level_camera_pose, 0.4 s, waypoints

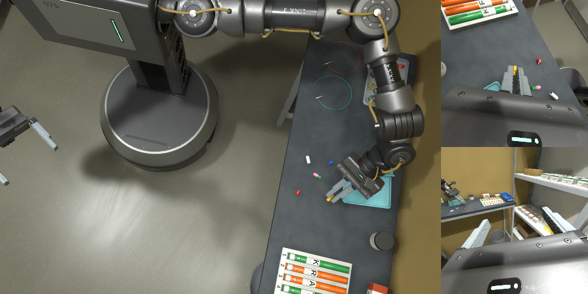R -414 828 187, 70 10 -70, -66 -29 -70, 110. L 298 1040 144, -52 73 -44, -65 0 76, 9. Camera 1085, 0 97 26, 100 0 0
R396707297570510430434471430110 L575760286448573456435500576009

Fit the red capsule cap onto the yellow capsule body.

R406714294575516435443466426067 L567753285447572456439504579006
